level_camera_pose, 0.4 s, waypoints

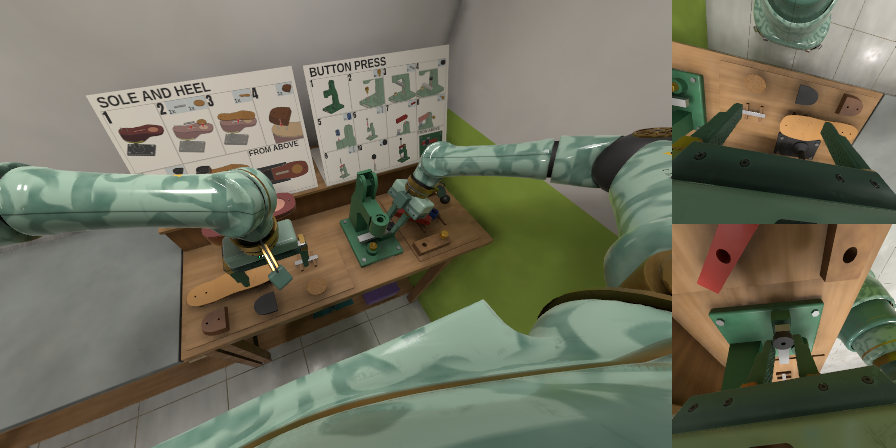R 160 526 380, -36 91 -20, 50 1 -87, 27. L -121 420 189, 0 100 1, -94 1 -35, 110. Base. Camera 602, 0 81 59, 100 0 0
R540632345464591480550501413027 L470605297500600501406501465110 B500500500

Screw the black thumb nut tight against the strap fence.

R540632345461591513469500405018 L470605298
